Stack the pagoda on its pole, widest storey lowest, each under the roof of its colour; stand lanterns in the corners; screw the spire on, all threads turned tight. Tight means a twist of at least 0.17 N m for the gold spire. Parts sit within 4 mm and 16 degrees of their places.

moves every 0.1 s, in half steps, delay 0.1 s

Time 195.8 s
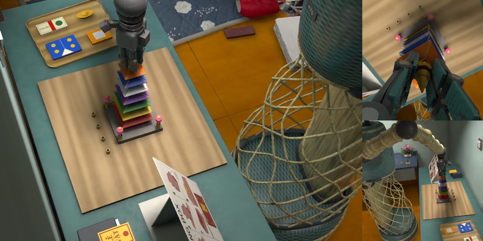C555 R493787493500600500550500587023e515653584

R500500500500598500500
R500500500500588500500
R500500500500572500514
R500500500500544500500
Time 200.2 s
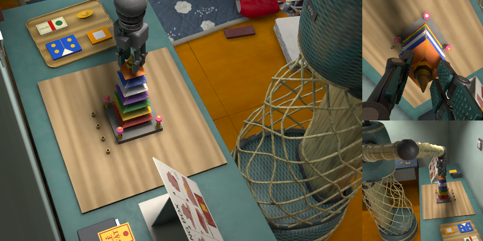C555 R493787493500600500586500449031e510678601

hold
R500498500500506500500
R500500500500526500500
R500502500499550498500
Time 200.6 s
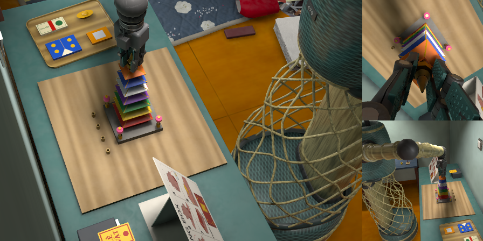C555 R494787493500600500585500447023e510678601

R500502500499570498500e499500498
R500504500499582498500
R500504500500586500500
R500504500500588500500
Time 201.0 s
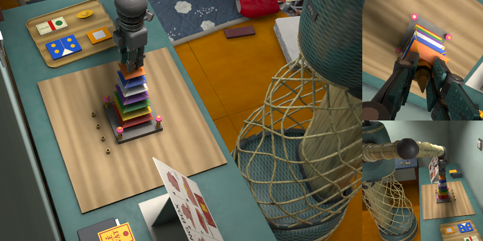C555 R494787493500600500550500413023e510677601

R501504502499586498500
R501504502499584498500
R501504502499576498500
R501504502500562500500
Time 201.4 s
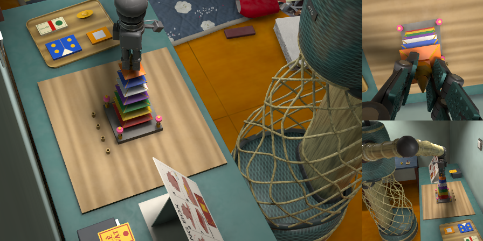C555 R494787493500600500487500401023e511674599

R501504502500536500500
hold
hold
R501504502500528500500e499508503
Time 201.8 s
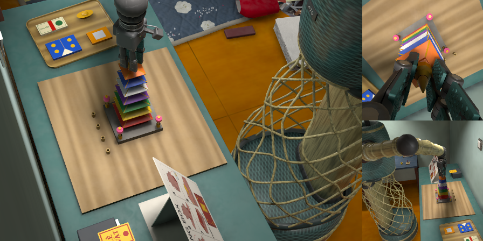C555 R494787493500600500458500409023e511673599

R501506502500556500500
R501506502499576498500
R500506500499588498500
R500506500499592498500
